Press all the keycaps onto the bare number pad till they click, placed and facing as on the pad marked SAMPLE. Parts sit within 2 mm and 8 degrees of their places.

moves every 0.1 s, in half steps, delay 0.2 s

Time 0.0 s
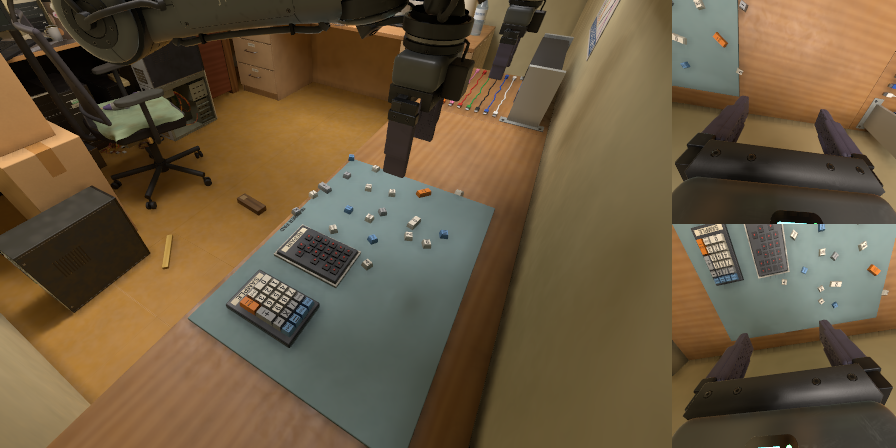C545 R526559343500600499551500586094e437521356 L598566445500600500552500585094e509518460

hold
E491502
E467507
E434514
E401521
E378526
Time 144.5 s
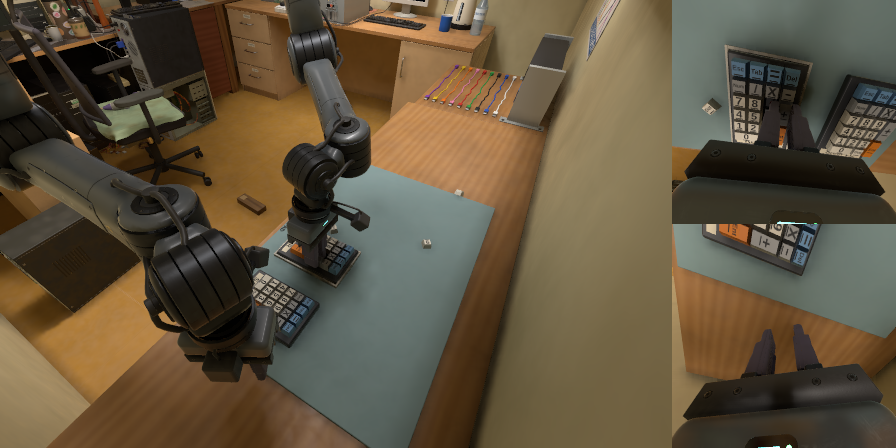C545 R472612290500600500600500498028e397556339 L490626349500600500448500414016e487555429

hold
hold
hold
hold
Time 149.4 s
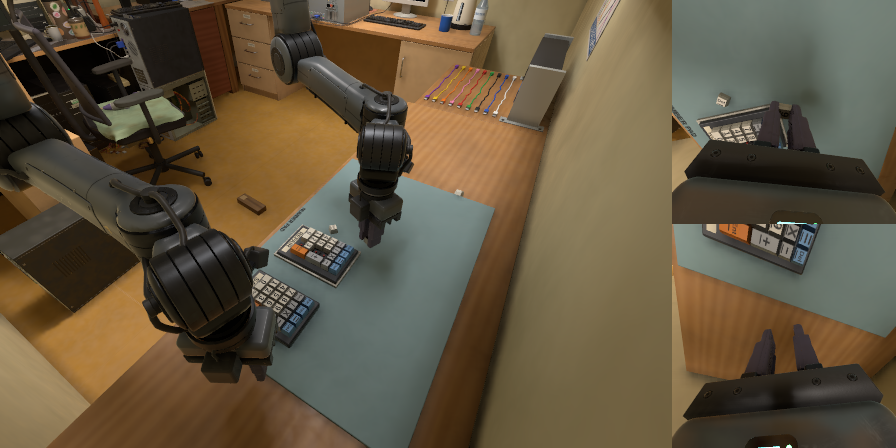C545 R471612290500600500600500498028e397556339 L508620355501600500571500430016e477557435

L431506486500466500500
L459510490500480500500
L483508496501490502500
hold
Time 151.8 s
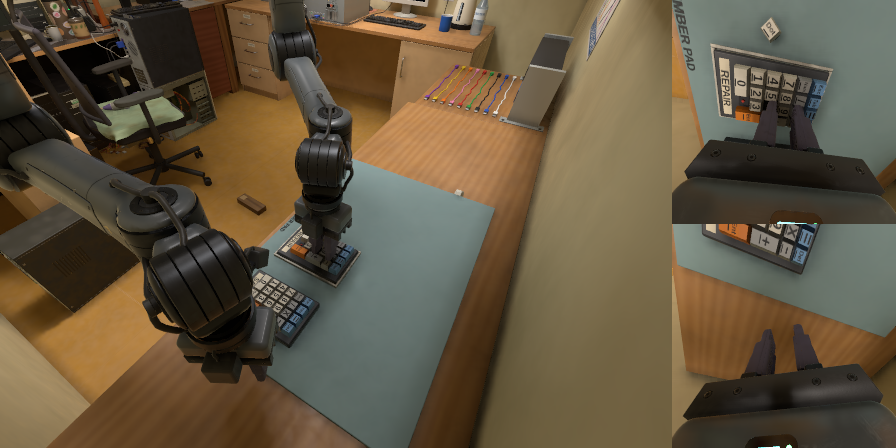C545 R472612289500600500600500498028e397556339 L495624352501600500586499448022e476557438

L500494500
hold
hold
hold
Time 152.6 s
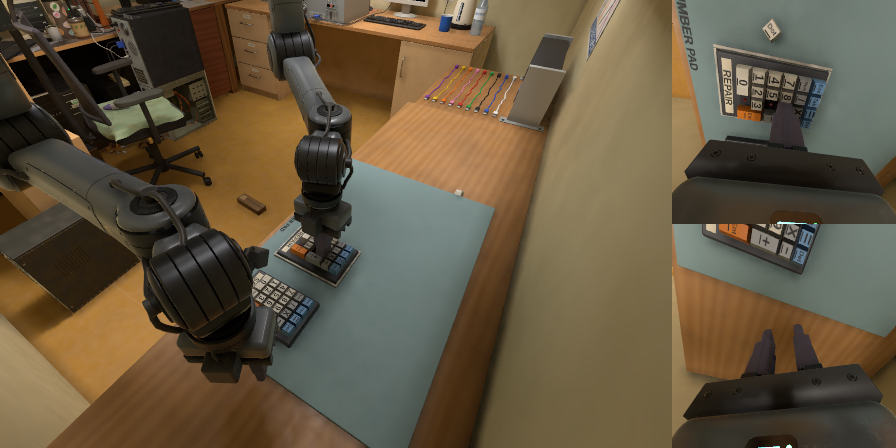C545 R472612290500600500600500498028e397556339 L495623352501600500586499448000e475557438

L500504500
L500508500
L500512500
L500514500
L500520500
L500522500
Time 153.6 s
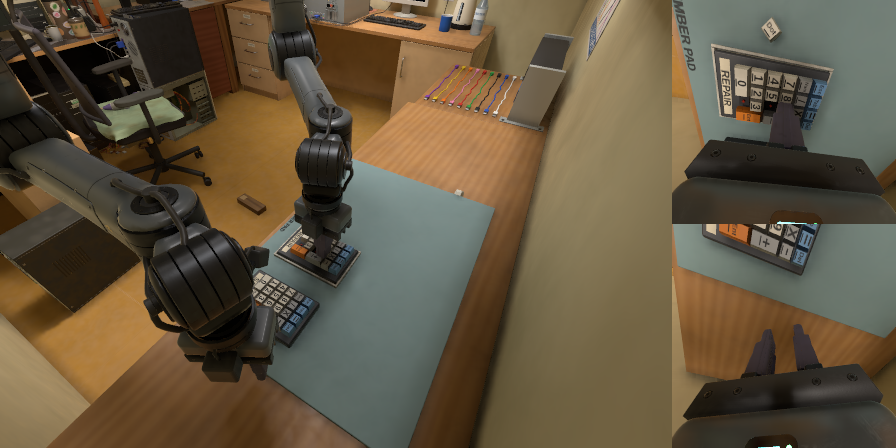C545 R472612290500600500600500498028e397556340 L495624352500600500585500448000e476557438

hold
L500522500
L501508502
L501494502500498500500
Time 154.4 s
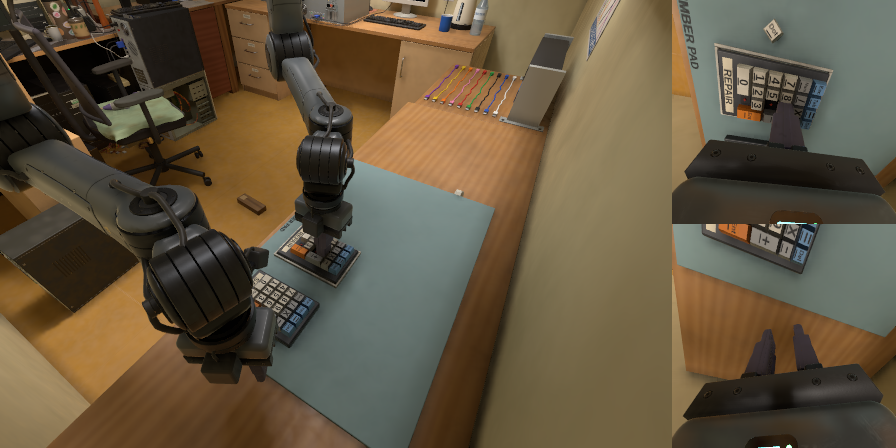C545 R472612289500600500600500498028e397556339 L495622354500600500589500454000e473557441

L515508582500422500500
L514518580500424500500
L512522558500442500500
L508520535500464500500
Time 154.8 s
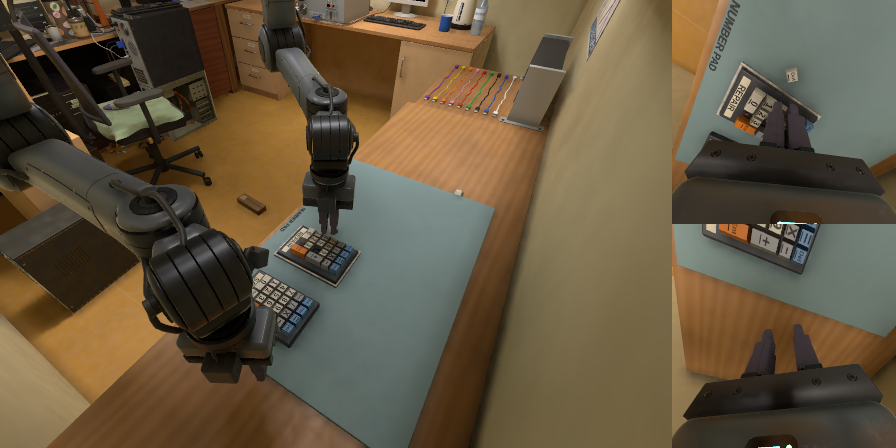C545 R472612290500600500600500498028e397556339 L499623372500600500599500511028e466556455

L505512516502484499500
hold
L500500500
hold
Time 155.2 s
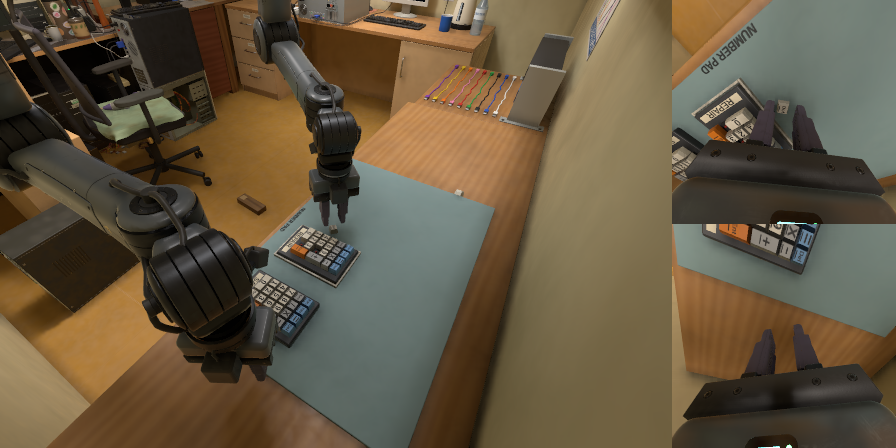C545 R472612290500600500600500498028e397556339 L500625377500600500596500527028e465555458

hold
hold
L499510498
L497520499
L499522498
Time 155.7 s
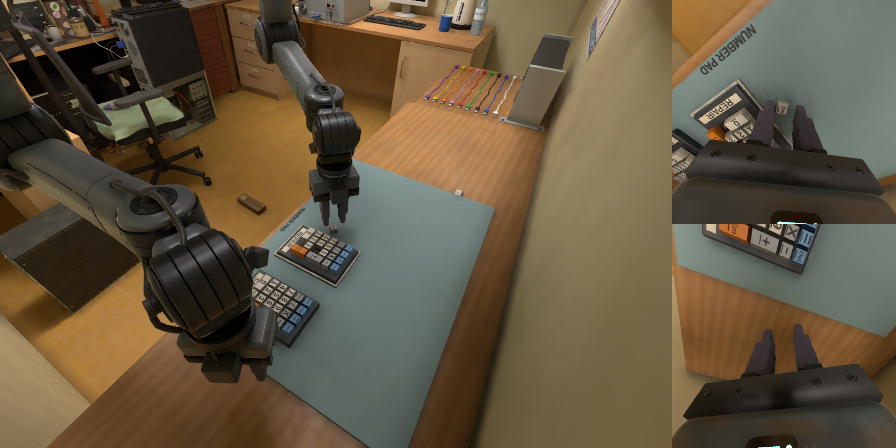C545 R472612290500600500600500498028e397556339 L500626376500600500596500527028e466555458

L499522498
L500516500
L500508500498500501482
L500504500
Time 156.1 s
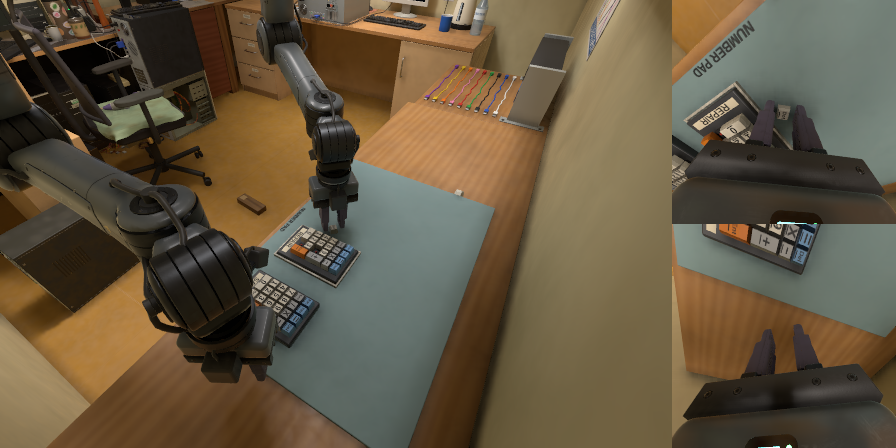C545 R472612290500600500600500498028e397556339 L499630376500600500596500527028e467555458

hold
hold
hold
hold
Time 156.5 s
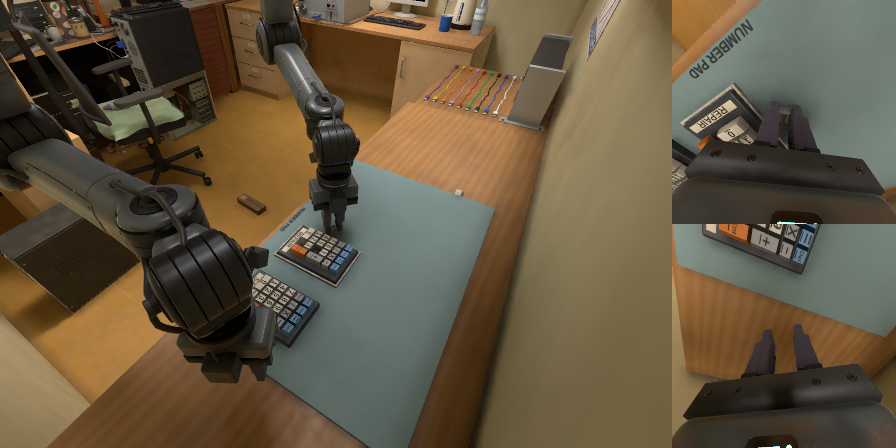C545 R472612290500600500600500498028e397556339 L499631376500600500596501527017e466555458

L500498500
L500490500
L500480500
L491466494502510499500
L482456483500526500500
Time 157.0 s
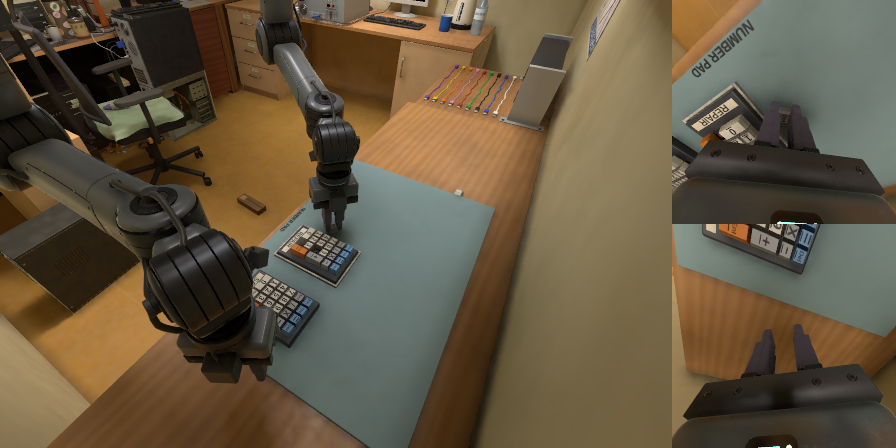C545 R472612290500600500600500498028e397556339 L499628376500600500597500526016e466555458

L467462466500550500500
L452474452500570500500
L446488446500578500500
L448498450500576500500
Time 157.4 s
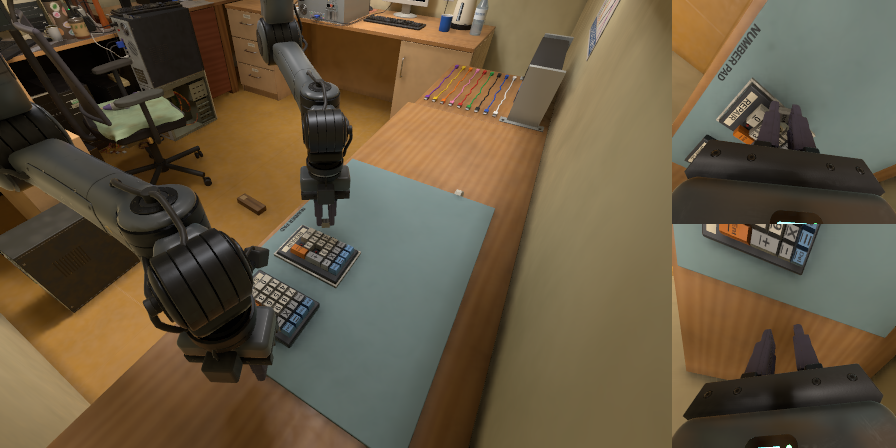C545 R472612290500600500600500498028e397556339 L491620368500600500599500484016e468556455

L461506463500558500500
L476510477501534502500
L489508490501516502500
L496504498
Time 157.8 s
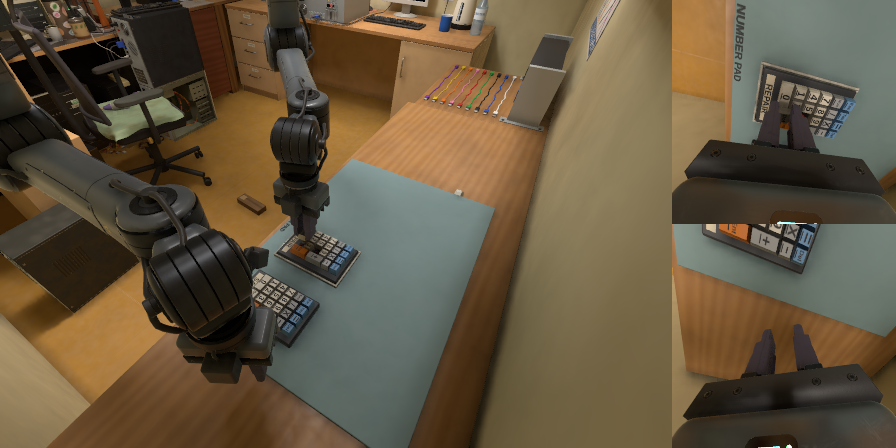C545 R472612290500600500600500498028e396556339 L483622361500600500586500449016e472557449

hold
hold
hold
L500504500
L501508502
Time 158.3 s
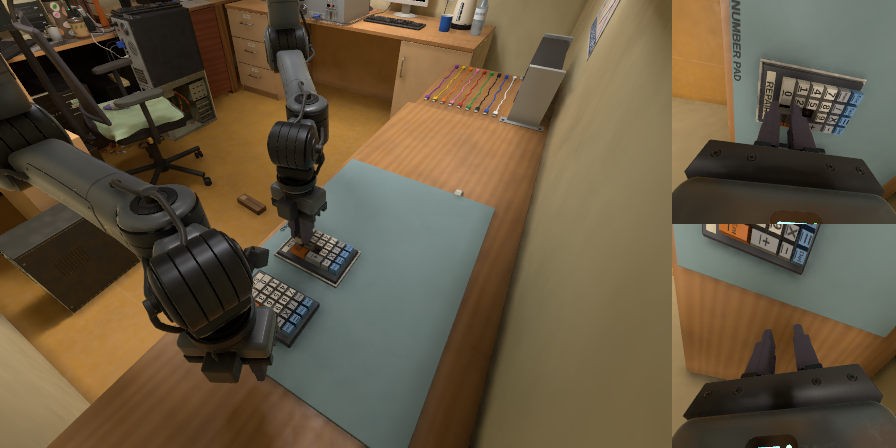C545 R472612290500600500600500498028e397556339 L483622361500600500585500448016e472557448

L503510501
L502508499
L500506500
L500502500498500501510
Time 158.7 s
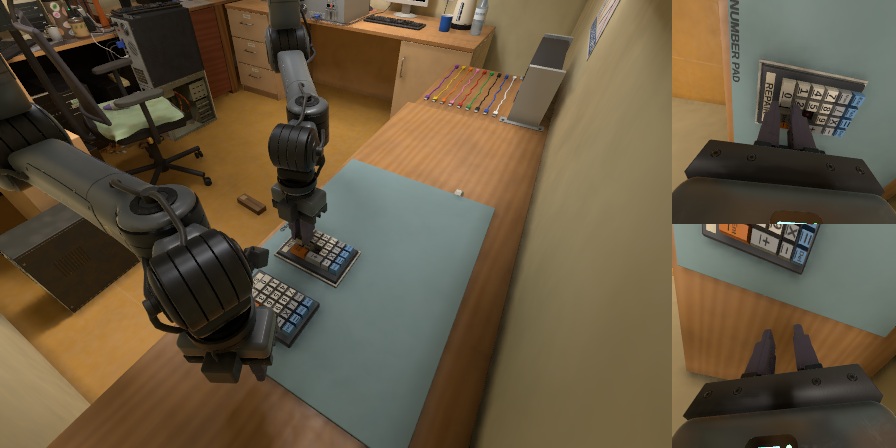C545 R472612290500600500600500498028e397556339 L484624361500600500586500448016e473557448

L500500500498500501506
hold
hold
hold
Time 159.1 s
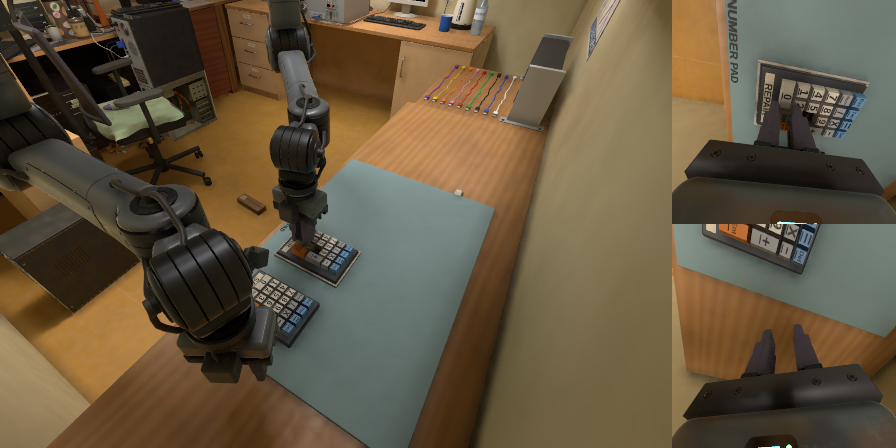C545 R472612290500600500600500498028e397556339 L484624361500600500586500448022e472557448

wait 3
L500496500
L500492500500500500478
hold
hold
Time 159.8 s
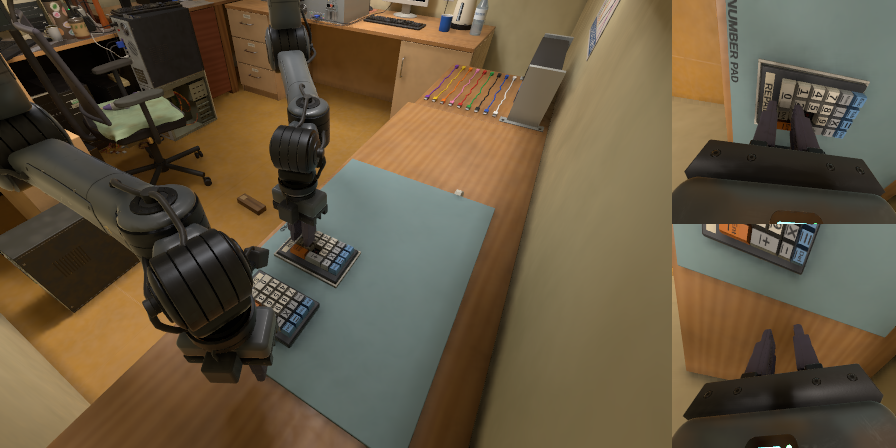C545 R472612290500600500600500498028e397556339 L484623361500600500586500448022e472557448

hold
hold
hold
hold
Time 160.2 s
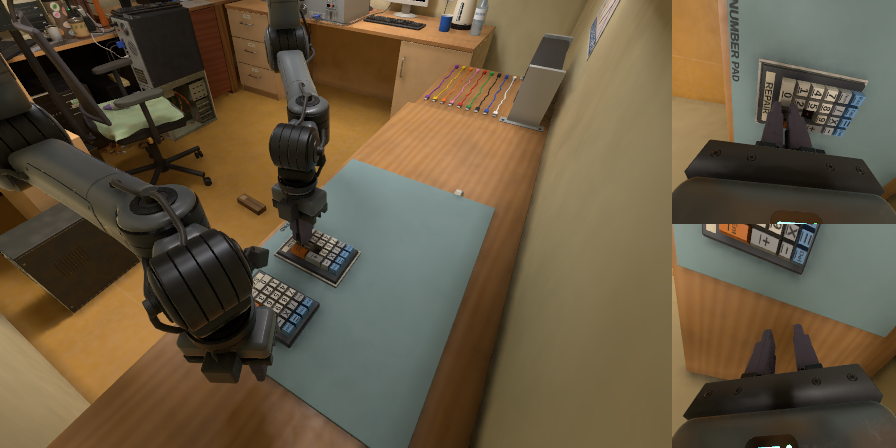C545 R472612290500600500600500498028e397556339 L484623361500600500586500448000e472557448

L500504500
L500508500
L500510500
L500514500
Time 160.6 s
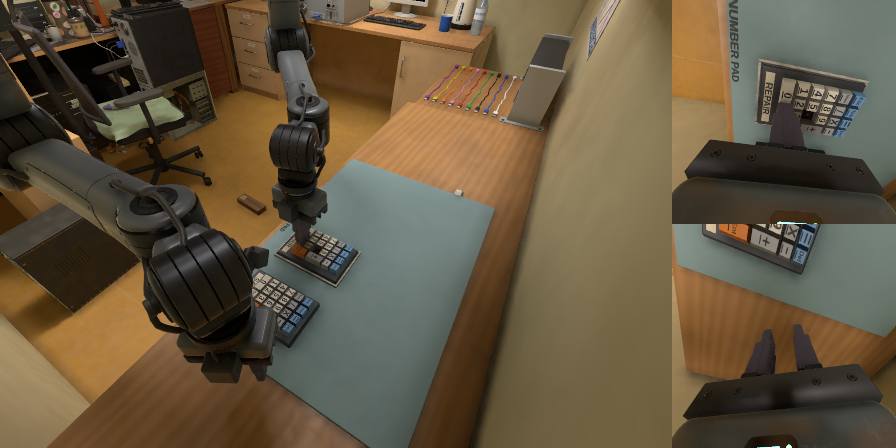C545 R472612290500600500600500498028e397556339 L484624361500600500586500448000e472557448

L500520500
L498524501
L499524503
hold
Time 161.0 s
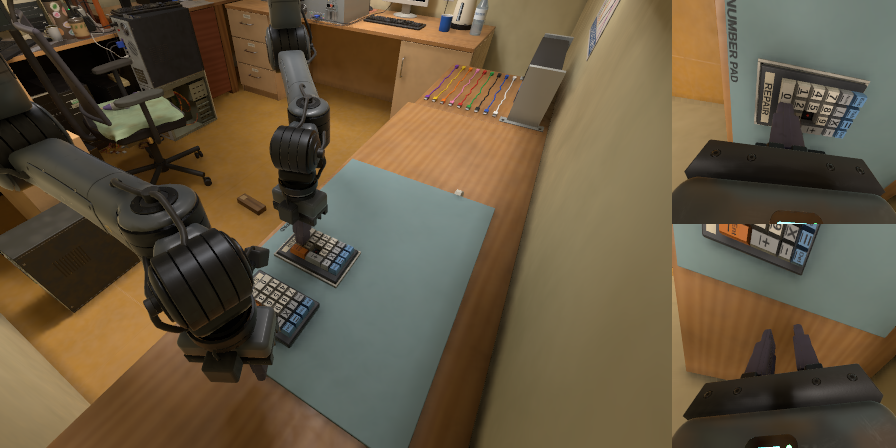C545 R472612290500600500600500498028e397556340 L484624360500600500585500448000e473557448

hold
L499508503
L499496503
L498490501
L504486500501500497524
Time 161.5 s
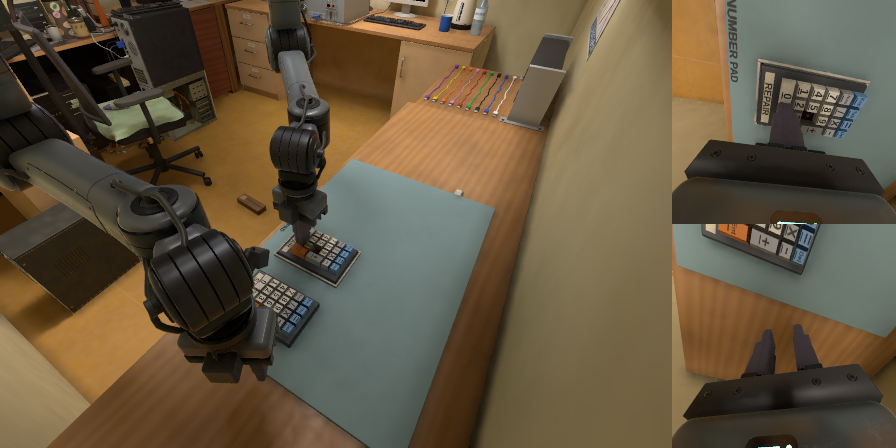C545 R472612289500600500600500498028e397556339 L484624361500600500586500448000e472557448

L525484503502500496500
L554484511504502495500
L598490526509504495500
L640496541512504493500
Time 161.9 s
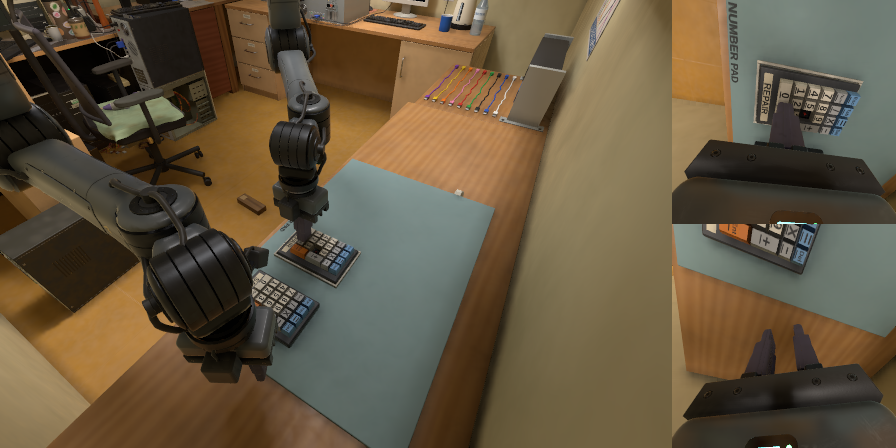C545 R471612289500600500600500498028e397556339 L487621361502600501585499448004e472557448

L671498557516504495500
L683496573515506498500
L674494583510506505500
L661490589506504510500
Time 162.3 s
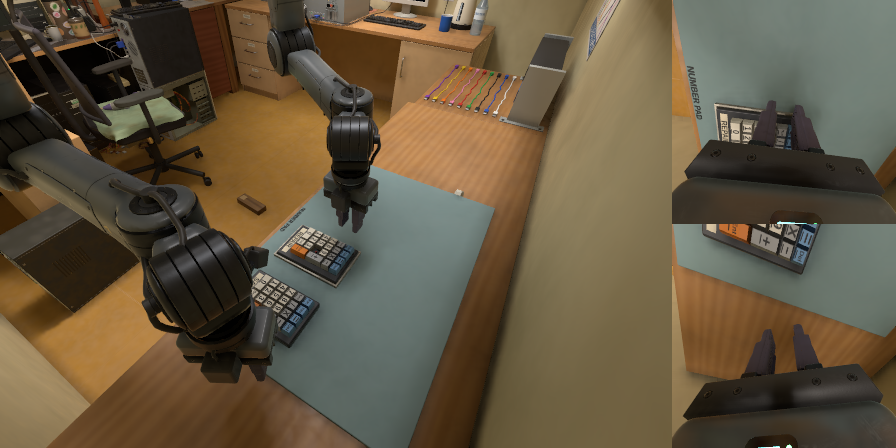C545 R472612290500600500600500498028e397556339 L519620372505599511584502445024e477557443

L642488589501504513500
L627488588493506516500
L612492586485508518500
L597494581479510520500
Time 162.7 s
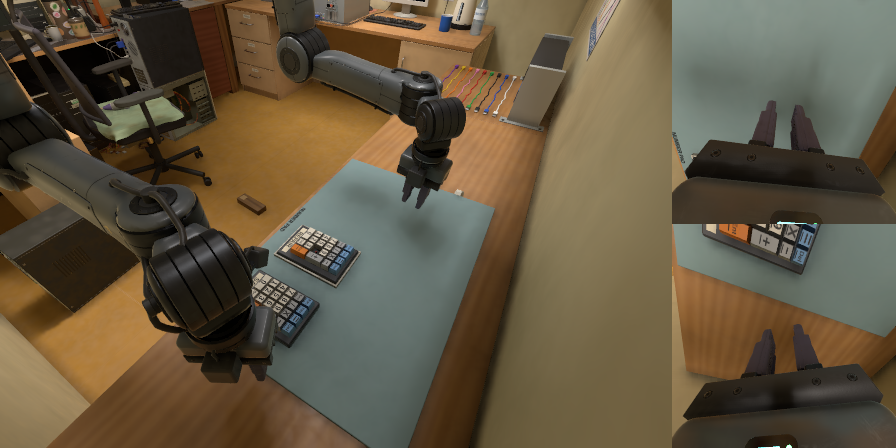C545 R472612289500600500600500498028e397556339 L553618392497599513581510442024e486556434

L582496572472512520500
L570498560464512518500
L560502548456514516500
L550504535451516512500
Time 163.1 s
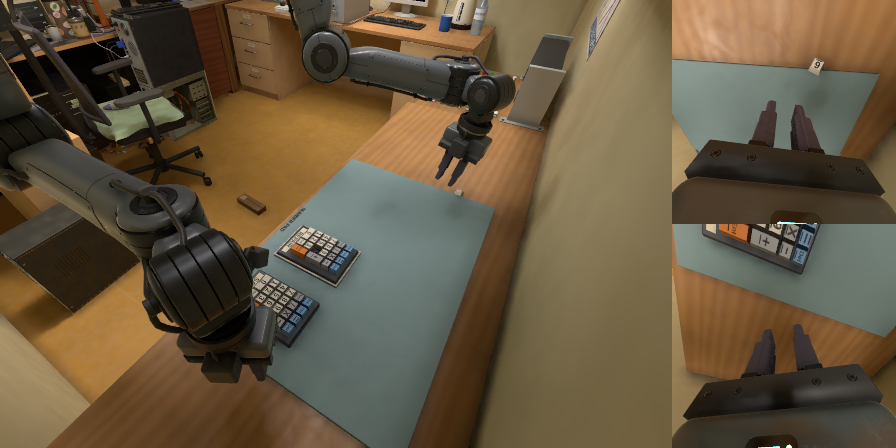C545 R472612289500600500600500498028e397556339 L574617410480598491573509433024e502550426

L542508519451516504500
L532512506453514501500e565466540
L521522499467510499500
L512528497480506498500
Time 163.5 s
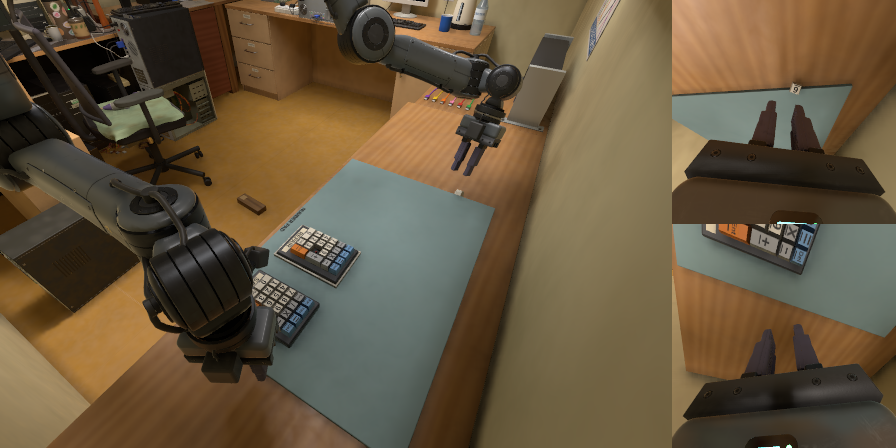C545 R472612290500600500600500498028e397556340 L583619415473589463566489425024e520542432

L506526499490502499500
L503518501
L500508500
hold
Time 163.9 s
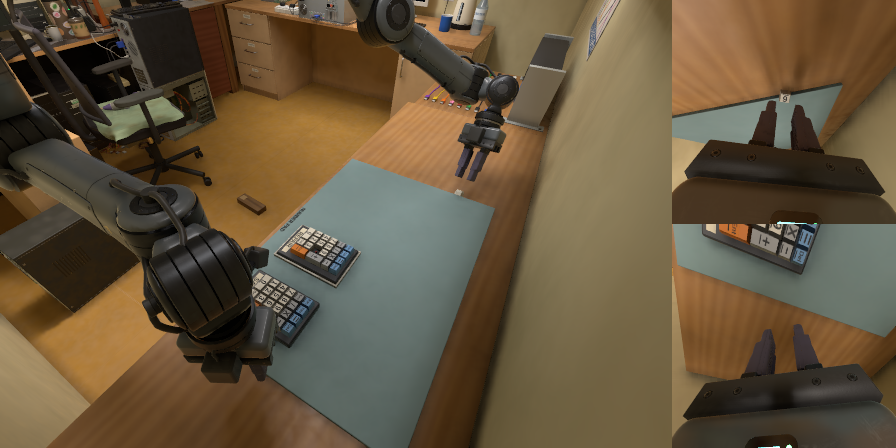C545 R472612290500600500600500498028e397556339 L586624415471583451563478425024e526538439

hold
L495510491503498501504
L490520483
L487528480501498502500
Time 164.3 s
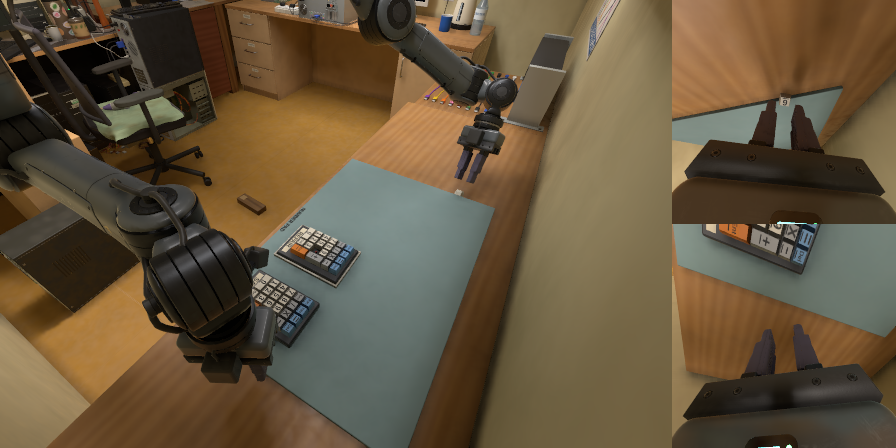C545 R472612290500600500600500498028e397556339 L586624415472583452563478425024e525539439

L490528483
L494518490
L497510495500500500482
hold
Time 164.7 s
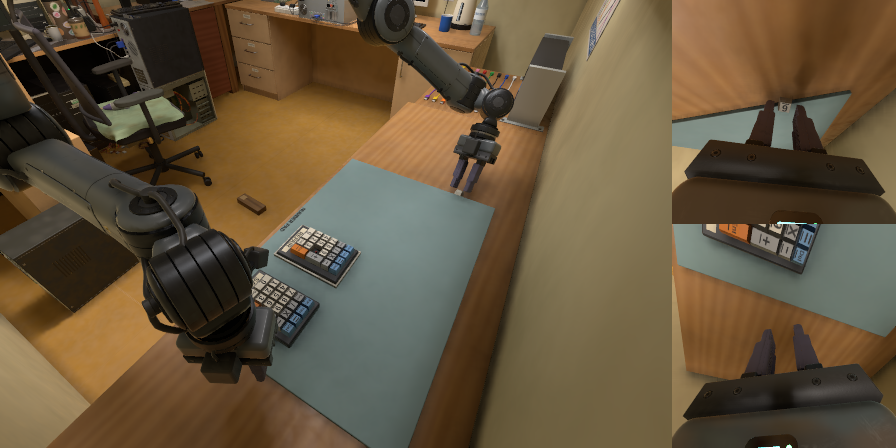C545 R472612290500600500600500498028e397556339 L583630410471583452564479426028e525539438

hold
hold
L499500498
hold
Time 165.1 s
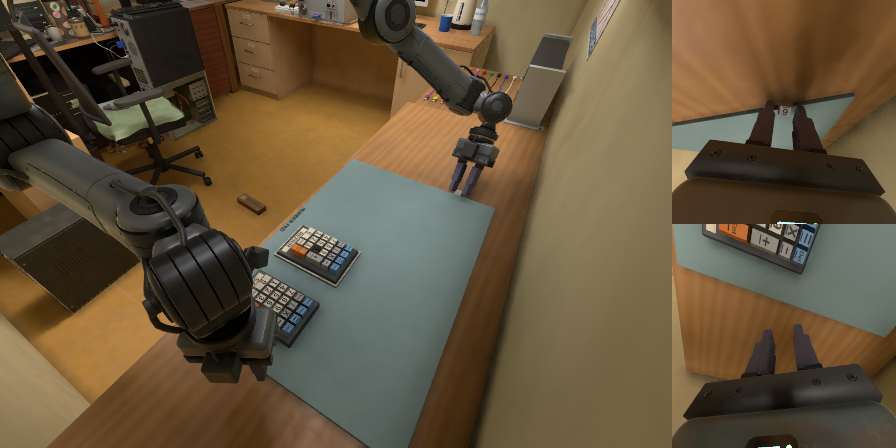C545 R472612290500600500600500498028e397556339 L583631410471583452564480426023e526538439

L499498498
L499488498
L500476500503498501500
L497460502509494504500
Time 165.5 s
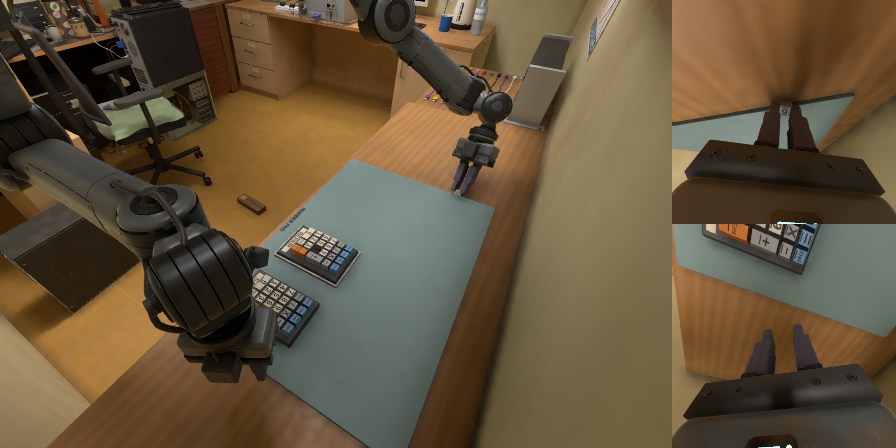C545 R472612290500600500600500498028e397556339 L583630410471583452564479426016e525539438

L489448502519486507500
L479458504536472513500
L469474503552456515500
L463488493561444512500
